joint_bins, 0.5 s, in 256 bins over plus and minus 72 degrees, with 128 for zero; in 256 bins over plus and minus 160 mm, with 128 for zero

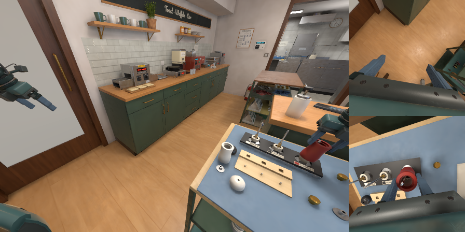R joints 104 58 -103 64 -83 81 31, 567 -471 982, 19 1 -98, -43 -90 -10, 49. L joints 144 72 -140 45 -69 82 -30, 444 695 1084, 39 0 -92, 3 -100 1, 110. Torso joints 359. Base. Camera 117 19 1311, 84 18 -51, 21 -98 0

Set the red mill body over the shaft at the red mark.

127 129 129 128 130 127 127 89 128 128 128 128 128 128 128 255 128 128 128 128
